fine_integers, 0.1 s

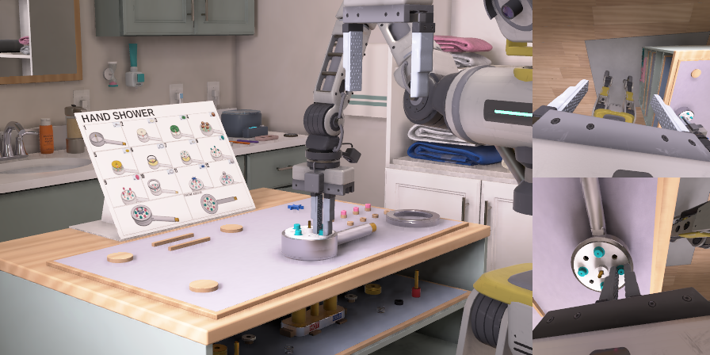R 137 -429 67, 0 -1 -100, -40 92 0, 12. L 401 44 378, 0 0 -100, 0 -100 0, 110. Base. Camera 1066 803 442, -54 -83 -18, -84 54 0
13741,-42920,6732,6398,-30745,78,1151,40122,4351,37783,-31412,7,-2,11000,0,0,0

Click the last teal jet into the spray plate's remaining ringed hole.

13739,-42882,6638,6410,-30745,61,0,40120,4384,37750,-31415,4,0,11000,-4,1,0
